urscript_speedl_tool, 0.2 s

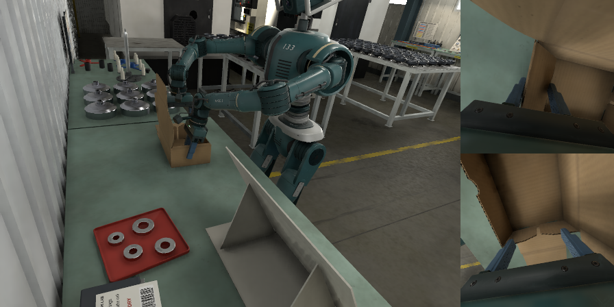R -180 513 1159, 0 100 -1, -93 -1 -38, 92. L -114 555 970, -24 97 -10, -38 0 92, 44. Base. Camera 1454, 4 49 87, 100 -9 0

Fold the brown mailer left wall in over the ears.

speedl(in_tool([0.000, 0.000, 0.000, 0.00, 0.00, 0.00]), a=5) # right
rq_move(42) # right
speedl(in_tool([0.025, -0.023, 0.055, 0.03, 0.63, 0.01]), a=5) # left
rq_move(178) # left
set_base([0.000, 0.000, 0.00])
